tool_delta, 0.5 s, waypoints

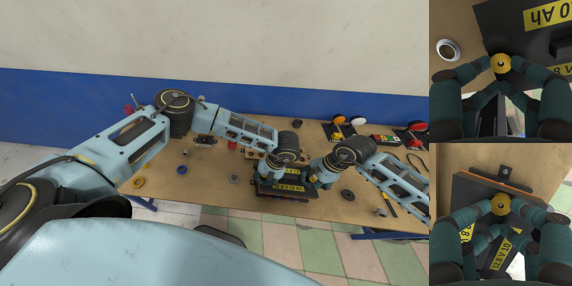R 367 541 205, 0 100 0, 21 0 -98, 18, tips 18 -17 130, 19 18 130, -19 4 130, -19 -5 130. L 192 542 215, 0 100 0, 93 0 -37, 18, tips 19 17 130, 19 -17 130, -19 -5 130, -19 4 130. Base. Camera 1446, 0 81 58, 100 0 0

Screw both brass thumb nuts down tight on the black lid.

R501497499500500517485t501525488i500464478m500465473r500534474 L500497500500500517485t499475487i500537477m500534473r500466473 B500500500
